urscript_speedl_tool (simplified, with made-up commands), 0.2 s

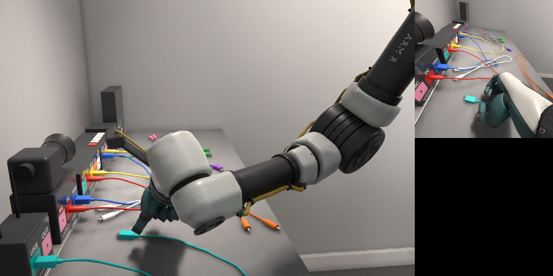R -120 318 558, -46 88 10, 22 0 98, 12, tips 17 28 107, 18 66 107, 6 43 74, -10 40 66, -21 39 59. Base. Camera 1132, 0 26 96, 100 0 0

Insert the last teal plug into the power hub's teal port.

speedl(in_tool([-0.010, 0.003, 0.098, 0.14, -0.02, -0.25]), a=5)
rq_move(223)
set_thumb([0.000, 0.000, 0.000])
set_index([0.000, 0.000, 0.000])
set_middle([0.000, 0.000, 0.000])
set_ring([0.000, 0.000, 0.000])
set_little([0.000, 0.000, 0.000])
set_base([0.000, 0.000, 0.00])
